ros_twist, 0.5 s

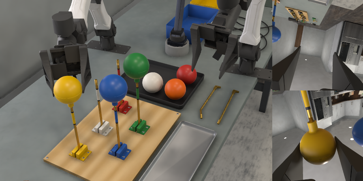R 680 -97 250, 87 49 1, -49 87 0, 75. L 501 232 268, 91 -13 -40, 14 99 -1, 75. Camera 1339 393 842, -73 -32 -60, -37 93 -4

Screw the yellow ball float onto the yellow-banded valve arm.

right_twist: {linear: {x: 0.033, y: 0.016, z: 0.006}, angular: {x: -0.02, y: 0.02, z: -0.03}}
right_gripper: {position: 0.074}
left_twist: {linear: {x: 0.000, y: 0.000, z: 0.000}, angular: {x: 0.00, y: 0.00, z: 0.00}}
left_gripper: {position: 0.075}
